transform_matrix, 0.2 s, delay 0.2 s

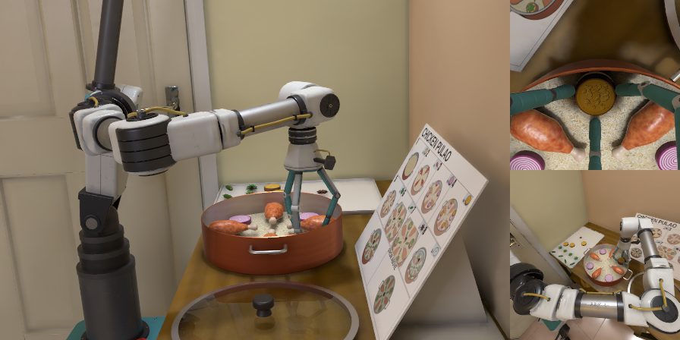R 571 -314 64, 0 0 -100, -98 -18 0, 52, tips 0 -35 200, 31 18 200, -23 13 200. Base. Camera 564 -1601 549, -7 96 -25, 100 6 -7
matrix: 0.184 -0.983 -0.003 0.571 -0.983 -0.184 -0.004 -0.314 0.004 0.004 -1.000 0.064; gripper: 0.052; thumb: 0.000 -0.035 0.200; index: 0.031 0.018 0.200; middle: -0.023 0.013 0.200
base: 0.000 0.000 0.000

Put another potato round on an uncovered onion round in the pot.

matrix: 0.129 -0.992 -0.004 0.572 -0.992 -0.129 -0.002 -0.244 0.002 0.004 -1.000 0.096; gripper: 0.059; thumb: 0.000 -0.036 0.200; middle: -0.031 0.018 0.200
